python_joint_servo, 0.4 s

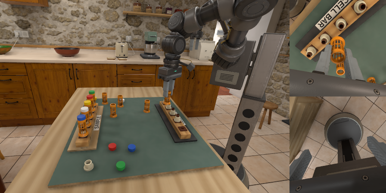R joints 149 3 -96 112 -57 52 -147, 317 14 1144, 0 0 -100, 0 -100 0, 110. L joints 27 129 -37 129 -64 23 103, 221 575 980, 0 0 -100, 17 98 0, 25. Torso joints 647. Base. Camera -49 1160 1222, 52 -76 -38, -82 -58 5
right.servo_j([2.597, 0.044, -1.681, 1.957, -0.990, 0.902, -2.573])
right.gripper.move(0.110)
left.servo_j([0.470, 2.246, -0.653, 2.260, -1.123, 0.397, 1.805])
left.gripper.move(0.025)
torso.move(0.647)
base.move(0.000, 0.000, 0.000)

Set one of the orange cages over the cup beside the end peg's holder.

right.servo_j([2.597, 0.044, -1.681, 1.958, -0.990, 0.902, -2.572])
left.servo_j([0.454, 2.238, -0.575, 2.365, -1.114, 0.393, 1.942])
left.gripper.move(0.021)
